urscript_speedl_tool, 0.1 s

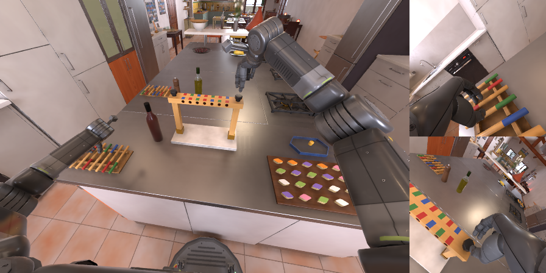R 154 269 572, 0 100 0, 1 0 100, 20, tips 15 29 124, 24 64 125, 7 65 126, -10 40 66, -21 39 60. L -544 533 431, -19 98 3, 97 19 -15, 20, tips 15 -29 124, 24 -64 125, 6 -64 126, -10 -40 66, -21 -39 59. Base. Head 4 45. Camera 604, 0 71 70, 100 0 0

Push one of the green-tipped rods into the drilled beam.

speedl(in_tool([0.000, 0.000, 0.000, 0.00, 0.00, 0.00]), a=5) # right
rq_move(202) # right
set_thumb([0.000, 0.000, 0.000]) # right
set_index([0.000, 0.000, 0.000]) # right
set_middle([0.000, 0.000, 0.000]) # right
set_ring([0.000, 0.000, 0.000]) # right
set_little([0.000, 0.000, 0.000]) # right
speedl(in_tool([0.001, 0.005, -0.001, 0.00, 0.00, 0.00]), a=5) # left
rq_move(204) # left
set_thumb([0.000, 0.000, 0.000]) # left
set_index([0.000, 0.000, 0.000]) # left
set_middle([0.000, 0.000, 0.000]) # left
set_ring([0.000, 0.000, 0.000]) # left
set_little([0.000, 0.000, 0.000]) # left
set_base([0.000, 0.000, 0.00])
set_head([0.00, 0.00])
